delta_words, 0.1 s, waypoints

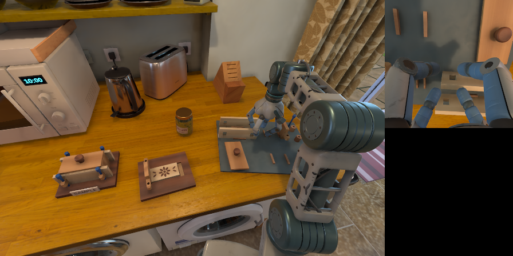R 297 514 511, -1 100 0, -73 0 68, 48, tips 0 -34 158, 33 0 157, 0 33 158, -33 0 157. Base. Head 21 45. Camera 624, 0 71 71, 100 0 0

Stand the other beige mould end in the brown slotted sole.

R right 52 up 3 away 22 tipaway 0 close 1t500500500i501500500m500500500r499500500 B501500500 E499500
